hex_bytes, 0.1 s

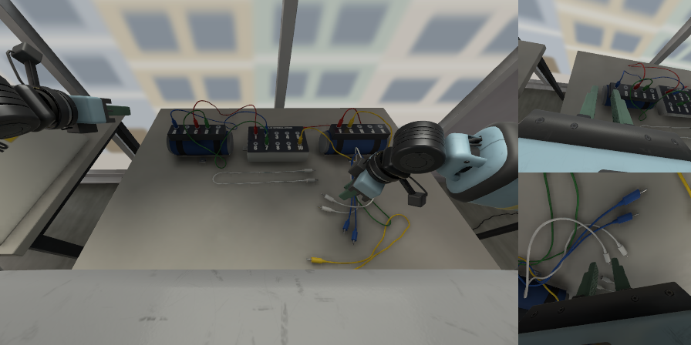R 247 426 242, -15 98 13, -63 0 -77, 25. L -350 257 377, 8 58 81, 100 0 -9, 25. Base. Head 0 54. Camera 1303, 0 81 59, 100 0 0

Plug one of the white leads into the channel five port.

8008008218047D6801C4A800800800800800800C6F800800800800800
